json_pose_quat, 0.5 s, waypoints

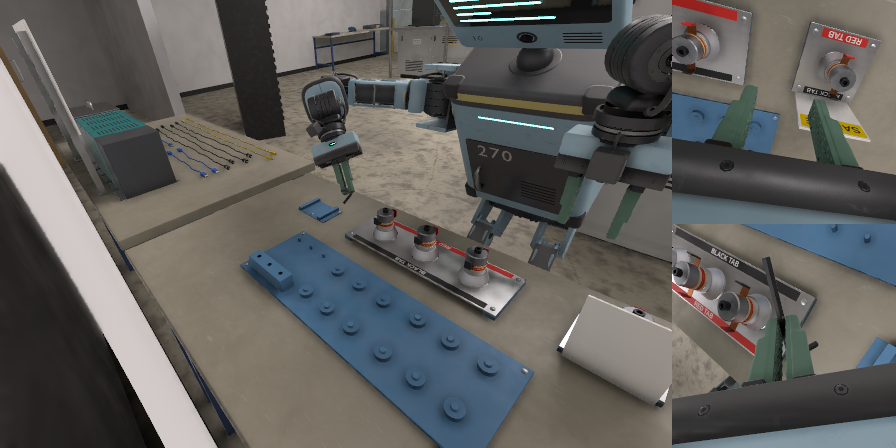R 505 -220 988, 28 59 -76, 63 -71 -32, 6. L 483 239 1075, -1 0 -100, 1 100 0, 48. Base. Camera 994 293 1347, -55 -64 -54, -72 69 -7
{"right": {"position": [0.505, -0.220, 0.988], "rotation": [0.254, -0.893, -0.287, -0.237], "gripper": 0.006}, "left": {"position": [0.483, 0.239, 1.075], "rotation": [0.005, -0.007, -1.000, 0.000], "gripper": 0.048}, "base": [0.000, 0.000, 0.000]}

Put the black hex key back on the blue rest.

{"right": {"position": [0.495, -0.280, 0.960], "rotation": [0.052, -0.829, -0.487, -0.271], "gripper": 0.000}, "left": {"position": [0.484, 0.238, 1.074]}}
